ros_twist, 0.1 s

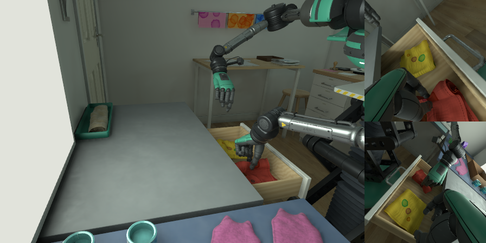R 352 -354 793, 1 0 -100, 1 100 0, 22, tips 15 22 124, 15 73 126, 7 44 74, -10 40 66, -21 39 59. L 349 -117 665, 0 9 -100, 1 100 9, 0, tips 15 -38 124, 17 -53 125, 7 -45 63, -10 -43 56, -22 -42 51. Base. Camera 731 447 1089, -22 -89 -39, -97 23 2

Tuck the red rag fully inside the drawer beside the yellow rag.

right_twist: {linear: {x: 0.000, y: 0.000, z: 0.000}, angular: {x: 0.00, y: 0.00, z: 0.00}}
right_gripper: {position: 0.022}
right_thumb: {thumb_x: 0.000, thumb_y: 0.000, thumb_z: 0.000}
right_index: {index_x: 0.000, index_y: 0.000, index_z: 0.000}
right_middle: {middle_x: 0.000, middle_y: 0.000, middle_z: 0.000}
right_ring: {ring_x: 0.000, ring_y: 0.000, ring_z: 0.000}
right_little: {little_x: 0.000, little_y: 0.000, little_z: 0.000}
left_twist: {linear: {x: 0.007, y: 0.019, z: 0.008}, angular: {x: 0.13, y: -0.01, z: 0.00}}
left_gripper: {position: 0.000}
left_thumb: {thumb_x: 0.000, thumb_y: 0.000, thumb_z: 0.000}
left_index: {index_x: 0.000, index_y: 0.000, index_z: 0.000}
left_middle: {middle_x: 0.000, middle_y: 0.000, middle_z: 0.000}
left_ring: {ring_x: 0.000, ring_y: 0.000, ring_z: 0.000}
left_little: {little_x: 0.000, little_y: 0.000, little_z: 0.000}
cmd_vel: {linear: {x: 0.000, y: 0.000}, angular: {z: 0.00}}
